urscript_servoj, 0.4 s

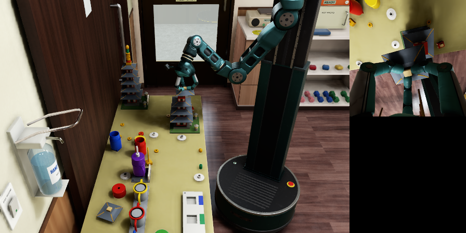R joints 66 26 107 33 -105 142, 312 -372 980, 0 0 -100, -98 19 0, 17, tips 0 -18 135, 14 8 136, -14 8 136. Torso joints 716. Base. Camera 1545 343 1808, -69 -44 -57, -53 85 -1
servoj([1.1471, 0.4484, 1.8749, 0.5774, -1.8320, 2.4777])
rq_move(225)
set_thumb([0.000, -0.018, 0.135])
set_index([0.014, 0.008, 0.136])
set_middle([-0.014, 0.008, 0.136])
set_torso([0.716])
set_base([0.000, 0.000, 0.0000])

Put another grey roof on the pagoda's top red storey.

servoj([1.2390, 0.4707, 1.7683, 0.5854, -1.7742, 2.4007])
rq_move(251)
set_thumb([0.000, -0.002, 0.124])
set_index([-0.009, -0.002, 0.116])
set_middle([0.009, -0.002, 0.116])
set_base([0.000, 0.000, -0.0005])
